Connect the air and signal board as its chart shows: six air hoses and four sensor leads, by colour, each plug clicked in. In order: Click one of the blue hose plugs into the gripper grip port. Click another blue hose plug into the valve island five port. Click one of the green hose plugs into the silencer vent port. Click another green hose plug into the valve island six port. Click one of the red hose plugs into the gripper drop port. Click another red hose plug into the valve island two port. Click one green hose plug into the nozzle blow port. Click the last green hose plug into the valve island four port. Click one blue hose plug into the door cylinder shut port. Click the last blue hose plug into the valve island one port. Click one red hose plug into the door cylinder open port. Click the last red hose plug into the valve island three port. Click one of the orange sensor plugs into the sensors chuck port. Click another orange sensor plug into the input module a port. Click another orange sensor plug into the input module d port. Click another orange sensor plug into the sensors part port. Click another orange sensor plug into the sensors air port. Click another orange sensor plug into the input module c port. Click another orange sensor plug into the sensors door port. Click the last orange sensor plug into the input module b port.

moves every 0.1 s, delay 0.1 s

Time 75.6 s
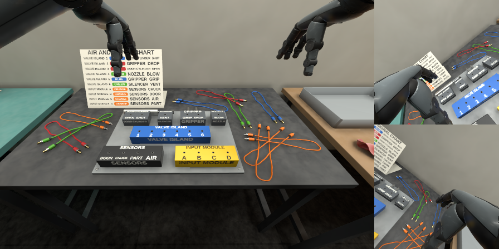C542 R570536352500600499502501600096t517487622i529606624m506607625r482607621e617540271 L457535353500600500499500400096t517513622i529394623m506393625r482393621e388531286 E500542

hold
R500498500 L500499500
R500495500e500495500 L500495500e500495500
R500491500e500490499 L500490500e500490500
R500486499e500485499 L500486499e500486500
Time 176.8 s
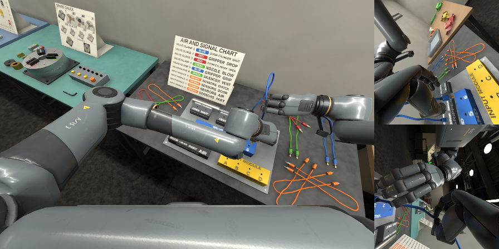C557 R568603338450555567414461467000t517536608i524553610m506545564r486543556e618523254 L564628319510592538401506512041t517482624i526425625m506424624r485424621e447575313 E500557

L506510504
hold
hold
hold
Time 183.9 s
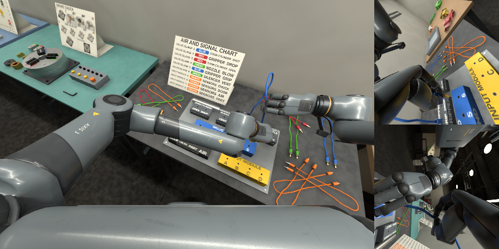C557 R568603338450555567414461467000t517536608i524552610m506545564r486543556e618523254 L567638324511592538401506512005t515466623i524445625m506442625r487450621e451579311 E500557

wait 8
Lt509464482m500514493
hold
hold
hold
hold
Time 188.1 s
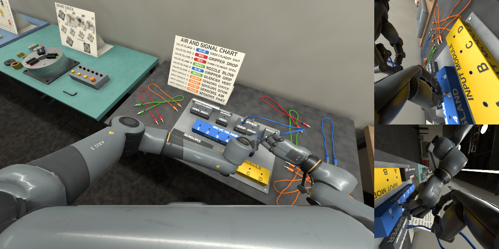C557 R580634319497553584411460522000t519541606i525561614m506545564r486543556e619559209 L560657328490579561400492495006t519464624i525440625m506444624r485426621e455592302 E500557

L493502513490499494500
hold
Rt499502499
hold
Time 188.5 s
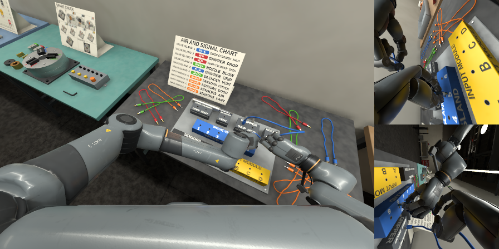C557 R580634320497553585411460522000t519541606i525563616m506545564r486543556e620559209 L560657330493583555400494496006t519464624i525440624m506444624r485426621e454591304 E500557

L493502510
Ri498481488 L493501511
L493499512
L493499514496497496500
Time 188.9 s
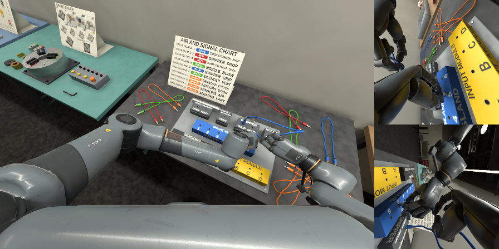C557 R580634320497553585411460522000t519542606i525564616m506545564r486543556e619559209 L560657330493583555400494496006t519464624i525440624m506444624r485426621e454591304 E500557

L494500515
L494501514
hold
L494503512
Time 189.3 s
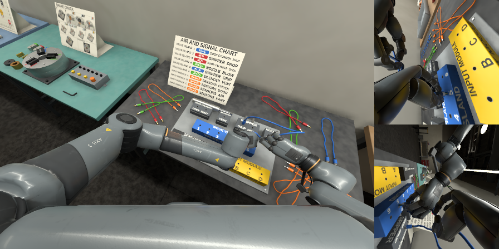C557 R580633320497553585411460522000t519542606i525565616m506545564r486543556e619560209 L560657331492583556400493496006t519464624i525440624m506443624r485426621e454590304 E500557

L494503513
L494503513
L495503514
L495503515
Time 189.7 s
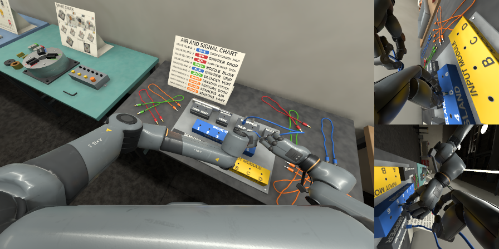C557 R580633320497553585411460522000t519542606i525564616m506545564r486543556e620560209 L560657332493582556400493497006t518464624i525440624m506443624r485426621e454590304 E500557

L495503515
L495504515
L495504516
L494505514
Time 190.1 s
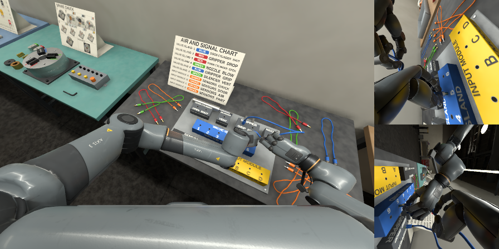C557 R580633320497553585411460522000t519542606i525564616m506545564r486543556e620560209 L561657333493582556400494497006t518464624i525440624m506443624r485426621e455590304 E500557

L493504510
R504505493498500499500 L493505510
L493505510
R505505494
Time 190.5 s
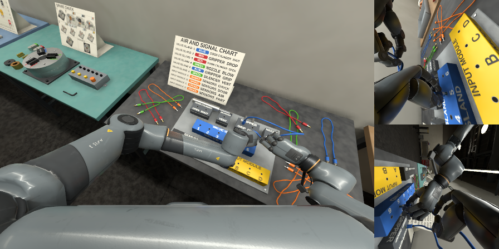C557 R580634320497553585411460522000t519542606i525563616m506545564r486543556e619560209 L561658333493583556400494496006t518464624i525440624m506443624r485426621e455591304 E500557

hold
hold
hold
L493505511494498495500
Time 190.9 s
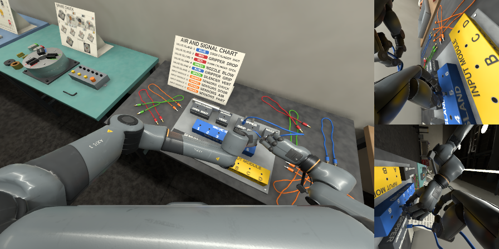C557 R580634320498553585411460522000t519542606i525563616m506545564r486543556e619560209 L561658333493583556400494496006t518464624i525440624m506443624r485426621e455591303 E500557

L493507512492498494500
L493507513489496496500
L494507514488495500500
Ri498479487 L495507512494495501500e503493504
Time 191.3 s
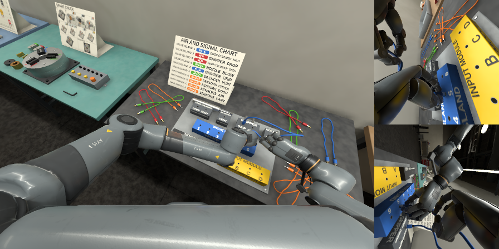C557 R580634320498553585411460522000t519542606i525564617m506545564r486543556e620560209 L561659333494585552400495497006t518464624i525440624m506443624r485426621e455591304 E500557

L495508509501496501500e501500499
Ri499493496 L495509503504499497500i500504499r499493500
Rt501503499 L493510502504501493500t502482494i500503499
L491511504501502490500t502481494i500502499
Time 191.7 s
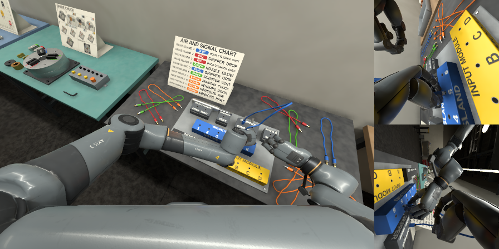C557 R581635318498554584411461523000t517540606i524550609m506545564r486543556e619559209 L560660335494583555400496494006t518464624i525439624m506443624r485423621e455591304 E500557

L491511506496502491500i500501499
Rt501504499 L493511508491501495500i500501499
Rt501502500i500496498m500500499r500501499 L496511509489500500500i500502499
Rt500499501i500499499m500500501r500500501 L500509508492498506500
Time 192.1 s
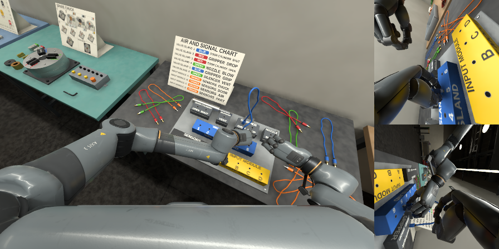C557 R581635318498554584411461523000t517540606i524550609m506545564r486543556e620559209 L559662335504587549400507497001t517458623i525432625m506448622r484419621e449594303 E500557

Rm500499503r500499503 L502506504496497510500i499506498
Rm500499504r500498504 L501507501502497510500t503486494i500503499
Rm500499503r500499503 L501509499506498508500t503484494e513499498
Rm500500502r500499502 L498511499505500501500e501505497
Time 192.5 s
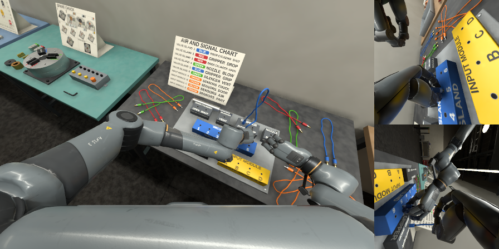C557 R581635318498554584411461523000t517539606i524551609m506544566r487542559e620559209 L560662336493587548400496494000t517457622i525433624m506451621r484419621e455589306 E500557

L496511500501502495500t503483493
Rm500500501r500500501 Lt504483493m500505497
R501501501m500500501 L497509501t504483493i500503500m500507495
L499503500t504483493m500509494
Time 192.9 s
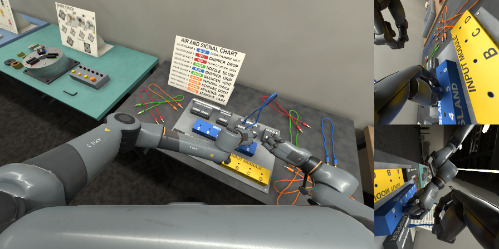C557 R582635318498554584411461523000t517539606i524551609m506544568r487541561e620559209 L560662336499586551400501495000t517456622i525432624m506451621r484419621e453590305 E500557

L501498500m500510494
L502497500t503483493m500510494
L501498500i499506499m500508494
Lt502483492
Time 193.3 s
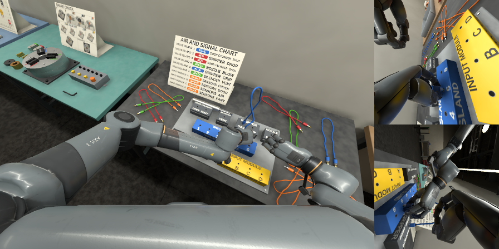C557 R581635318498554584411461523000t517539606i524551609m506544568r487541561e619558208 L559661335497586550400500495000t519454622i526430625m506455618r484419621e452589305 E500557

hold
R500500500 L501499499500500499500
hold
hold
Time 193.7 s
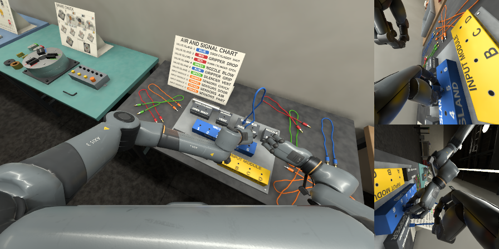C557 R581635318498554584411461523000t517539606i524551609m506544568r487541561e619559208 L558661336497586550400500494000t519453622i526430625m506456617r484419621e452589305 E500557

hold
Rt501501500i500497498
hold
hold
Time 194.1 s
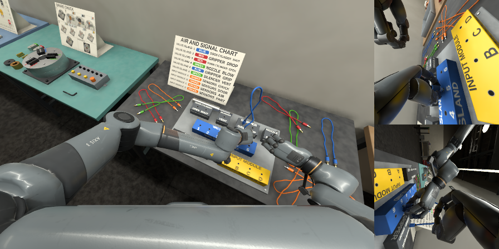C557 R581635318498554584411461523000t517539606i524551609m506544568r487541561e620559208 L558661336497586550400500494000t519453622i526430625m506456617r484419621e452589305 E500557

Rt500501500
Ri500498498 L500499501t501491496i500504499m500503498
L497500506t500499500i500501500m500501500
L495501508t500501500i500499500m500499500r500499500
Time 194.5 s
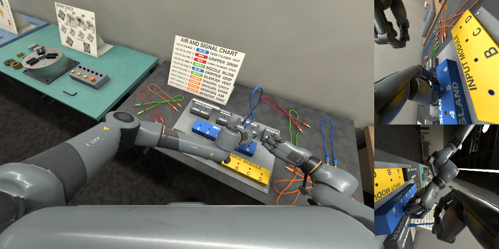C557 R581635318498554584411461523000t517540606i524550609m506544568r487541561e619559209 L558661336497586550400500495000t519453622i526430625m506456617r484419621e452589305 E500557

L496501506t500503500i500498500m500498500r500498500
Lt499503500i500497500m500497500r500497500
Rt501500500 Lt499504500i500497500m500497500r500496500
Rt501500500 L500498499t498514502i501492500m500490503r499493500
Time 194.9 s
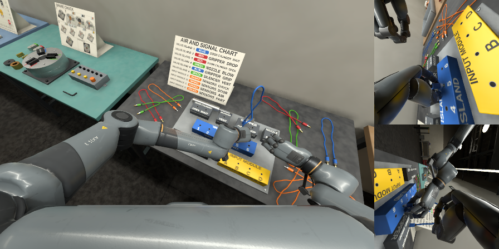C557 R581635318498554584411461523000t517540606i524551609m506544568r487541561e619559209 L557661338498586550400500495000t520454621i526428625m506454617r484417621e451589305 E500557

Rt501500500 L500496497500501499500t498517502i501492500m500488505r500496500
Rt500501500 L501494495501501498500t498515502i500496500m500484507r500499500
Rt499500500 L502492494501501497500i500502500m500488505r500503500
L502490493501501496500t499504500i500505500m500492503r500504500
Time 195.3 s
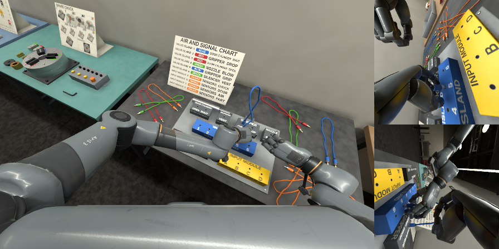C557 R581635318498554584411461523000t517539606i524551609m506544568r487541561e619559208 L557659337500586551400502496024t517470623i526421625m506439623r484413621e450589305 E500557

L502489492501501496500i500505500m500496501r500505500
Rt501500500 L503490492501501497500i500505500r500505500
L502492494501500498500t500501500i500505500r500505500
Rt501501500 L501495496501500498500i500505500m500499500r500505500
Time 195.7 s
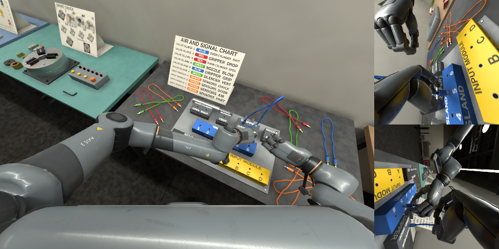C557 R581635318498554584411461523000t517539606i524550609m506544568r487541561e619559209 L559655333505585552400508497026t517473623i526427625m506434624r484418621e447590305 E500557

Li500504500r500504500
Ri500498499 Li500503500r500504500
Li500502500r500504500
Lr500505500
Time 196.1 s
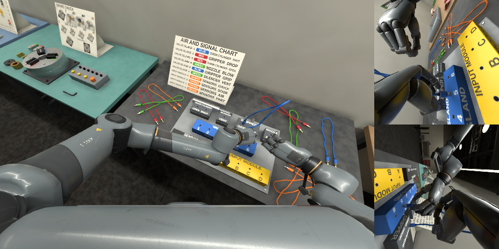C557 R581635318498554584411461523000t517539606i524551609m506544568r487541561e619559209 L559654333506585553400509497024t517474623i525432625m506433624r485423621e447591304 E500557

Lr500505499
Lr500505499
Lr500505500
hold
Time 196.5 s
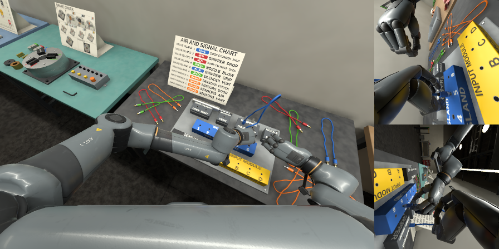C557 R581635318498554584411461523000t517539606i524550609m506544568r487541561e619559209 L559654333506585553400509497024t517474623i525433625m506433624r485429621e446591304 E500557

hold
Lr500501500
hold
hold
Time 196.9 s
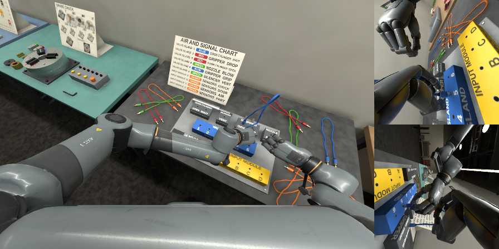C557 R581635318498554584411461523000t517539606i524550609m506544568r487541561e619559209 L559654333506585553400509497024t517474623i525433625m506433624r486432621e447591304 E500557

hold
hold
hold
hold
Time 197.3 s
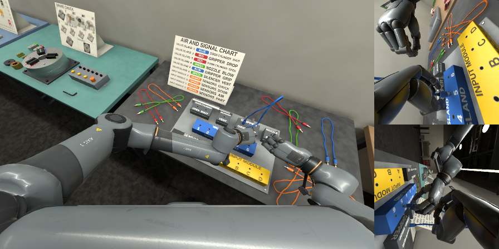C557 R581635318498554584411461523000t517539606i524550609m506544568r487541561e619559209 L559654333506585553400509497024t517474623i525433625m506433624r486432621e447591304 E500557

hold
L502505500501501502500
L504511501502502503500
L504511501503501502500
L503508500502501502500
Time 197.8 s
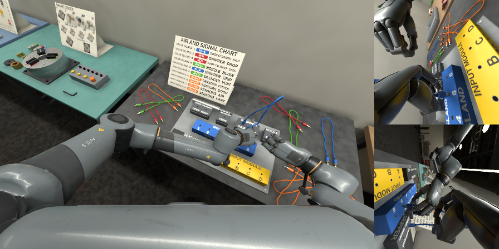C557 R581635318498554584411461523000t517539606i524550609m506544568r487541561e619559209 L560656333505584554400507499024t517474623i525433625m506433624r486432621e449591304 E500557

L501504500
hold
hold
Lt500498500i500503500m500503500r500503500
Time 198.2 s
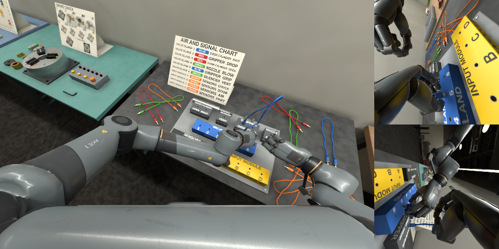C557 R581635318498554584411461523000t517539606i524550609m506544568r487541561e619559209 L561659333504583555400505500024t517474623i525433625m506433624r486432621e450592303 E500557

Lt500496500i500505500m500505500r500506500
Li500505500
L500500500t500496500i499505500m500505500r501506500
Lt500496500i499505500m500505500r501506500
Li499505500m500505500r501506500
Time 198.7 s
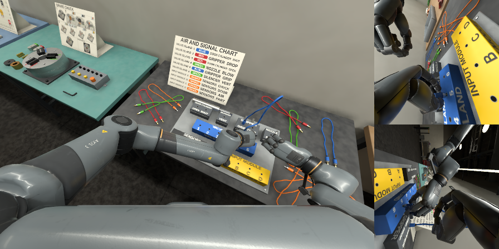C557 R581635318498554584411461523000t517539606i524550609m506544568r487541561e619559209 L560659333504583555400505500015t517470623i525438625m506438624r486438621e450592303 E500557

Lt500496500i499506500m500505500r501506500
Lt500501500i500503500m500501500r500505500
Lt501486496i499508497m500503498
Lt503472488i499514493m500507496
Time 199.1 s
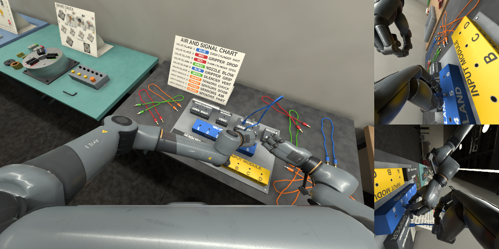C557 R581635318498554584411461523000t517539606i524550609m506544568r487541561e619559209 L561658333504583555400505500010t517468624i524442626m506442625r487445621e450592303 E500557

Lt505463482i498520490m500510495
Lt504471487i499516492m500509495
Lt504477491i499515494m500510496r500501500
hold
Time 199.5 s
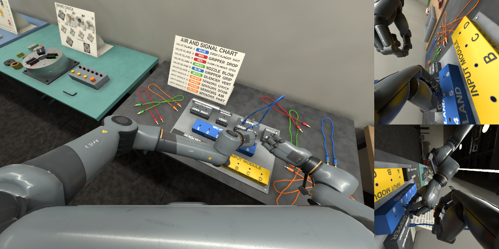C557 R581635318498554584411461523000t517539606i524550609m506544568r487541561e619559209 L561659333504583555400505500006t516464622i524443624m506441625r487447621e450592303 E500557

hold
hold
hold
hold
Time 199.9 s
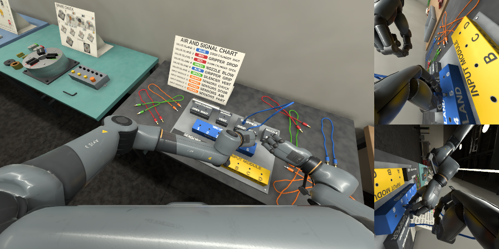C557 R581635318498554584411461523000t517539606i524550609m506544568r487541561e619559209 L561659333504583555400505500006t516464623i524443625m506441625r487448621e450592303 E500557

hold
hold
hold
hold
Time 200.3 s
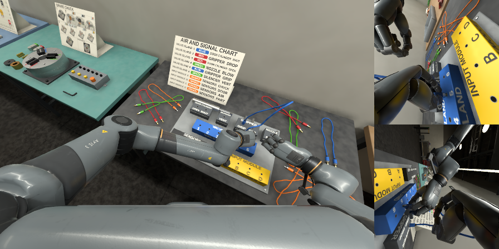C557 R581635318498554584411461523000t517539606i524550609m506544568r487541561e619559209 L561659333504583555400505500006t516464623i524443625m506441625r487448621e450592303 E500557

hold
hold
Lm500511495
hold
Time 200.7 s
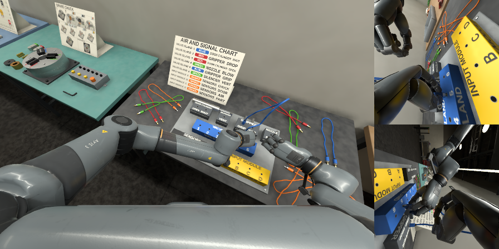C557 R581635318498554584411461523000t517539606i524550609m506544568r487541561e619559209 L561659333504583555400505500006t516464623i524443625m506441625r487448621e450592303 E500557

Lt501493500i499509496m500508496r499493500
Lt504480494i499512495m500514492
Lr499493500
Li499510496r499492499
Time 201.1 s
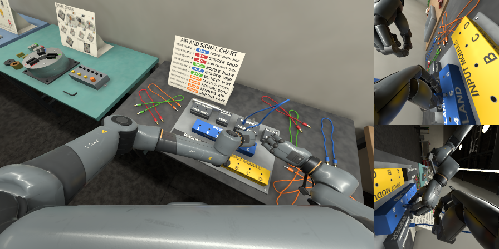C557 R581635318498554584411461523000t517539606i524550609m506544568r487541561e619559209 L560659333504583555400505500006t517466624i524444624m506442624r486442621e450592303 E500557

Lm500512494r499492500
Lt503479493r499491500
Lr499489501
Lr499489500
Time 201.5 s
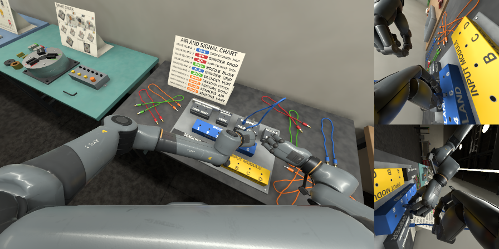C557 R581635318498554584411461523000t517539606i524550609m506544568r487541561e619559209 L560659333504583555400505500006t517466624i524444624m506442624r486433621e450592304 E500557

hold
hold
hold
hold
L500503499505500498500
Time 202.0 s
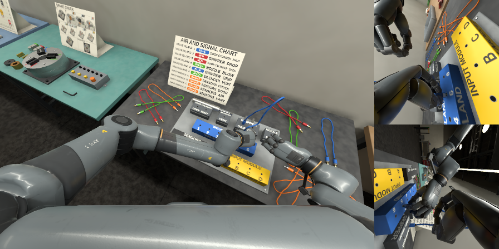C557 R581635318498554584411461523000t517539606i524550609m506544568r487541561e619559209 L560659333504583555400505500006t517466624i524444624m506442624r485423621e450592304 E500557

L500505497508501496500
L500506498503500499500
L502506501497499503500e508493504
L503507501500498505500
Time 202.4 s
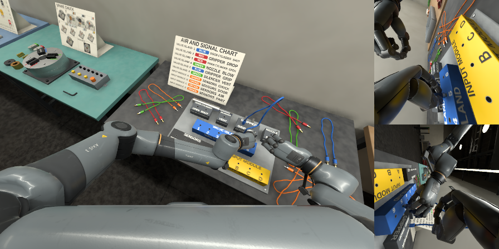C557 R581635318498554584411461523000t517539606i524550609m506544568r487541561e620559209 L561659333506579560400507501006t516466624i524444624m506442624r485423621e450595301 E500557

L502509499506498504500
L499509497508500499500
L496509497507502494500
L494509500502504491500
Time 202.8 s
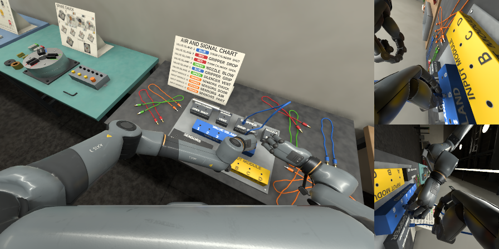C557 R581635318498554584411461523000t517539606i524550609m506544568r487541561e619559209 L561660332503576565400504499006t514467624i524445623m506442624r485423621e452595301 E500557

L493509502496504491500
L495509504491502496500i499509496r500496500
L497510505489501501500
L500511505491499506500i499510495
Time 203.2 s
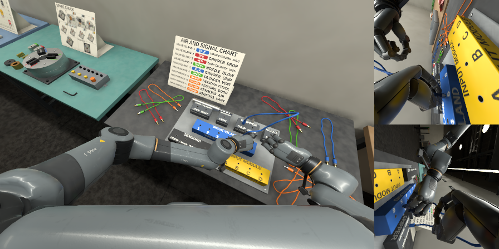C557 R581635318498554584411461523000t517539606i524550609m506544568r487541561e620559209 L561660332514576563401515504006t514465624i524445623m506441625r485422621e447598299 E500557

L502513504495497510500
L502514502501496510500e519491505
L501512500506497507500i499510496e514500499
L498511499504500500500e500508494
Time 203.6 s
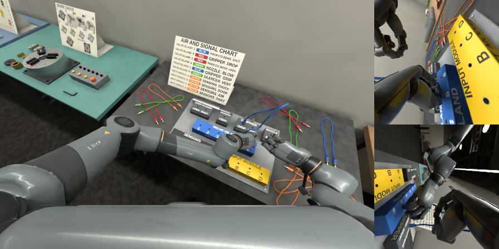C557 R581635318498554584411461523000t517539606i524550609m506544568r487541561e620559209 L561661333504580559400505500005t513466624i524446622m506442624r484419621e453592303 E500557

L495512500500502494500e489512492
L495511501e490509494
L496509501e496505496
L497504501e498500500
